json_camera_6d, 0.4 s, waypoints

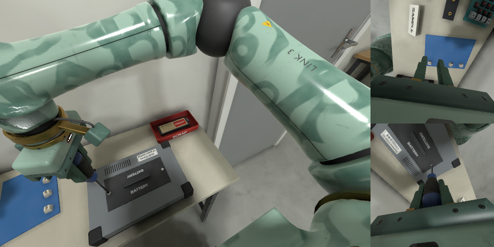R -222 97 322, -6 68 73, 14 73 -67, 29. L -482 179 290, 1 67 74, -45 -66 60, 24. Base. Camera 503, 0 -68 -73
{"right": {"position": [-0.222, 0.097, 0.322], "rotation": [0.988, -0.059, 0.143, 0.141, 0.727, -0.672], "gripper": 0.029}, "left": {"position": [-0.482, 0.179, 0.290], "rotation": [-0.892, 0.341, -0.298, -0.453, -0.656, 0.604], "gripper": 0.024}, "base": [0.000, 0.000, 0.000]}

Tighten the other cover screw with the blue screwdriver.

{"right": {"position": [-0.222, 0.099, 0.321], "rotation": [0.453, -0.612, 0.648, 0.891, 0.337, -0.304], "gripper": 0.000}, "left": {"position": [-0.482, 0.179, 0.290], "rotation": [-0.892, 0.341, -0.298, -0.453, -0.655, 0.605], "gripper": 0.024}, "base": [0.000, 0.000, 0.000]}
